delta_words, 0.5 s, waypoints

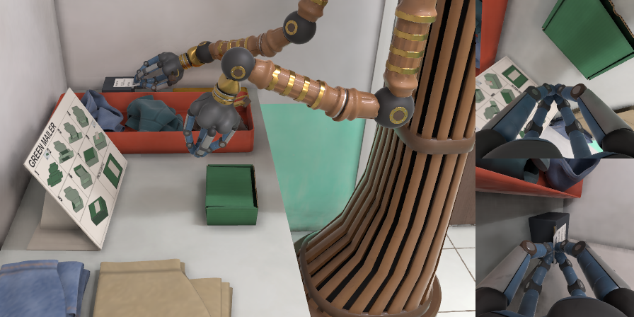R -358 894 1972, -91 40 -7, -34 -65 68, 3, tips 0 -12 178, 12 0 179, 0 11 179, -11 0 178. L -88 781 1285, -35 93 12, 94 35 3, 2, tips 0 10 180, 8 -1 179, 0 -11 180, -7 -1 179. Base. Camera 976, 1 53 85, 100 -2 0

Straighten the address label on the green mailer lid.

R right 37 up 38 away 3 tipaway 0 close 3t500508495i486500492m499486492r513501492 L right 1 up 1 close 2t500469478i458501465m500544465r542501465 B500500500
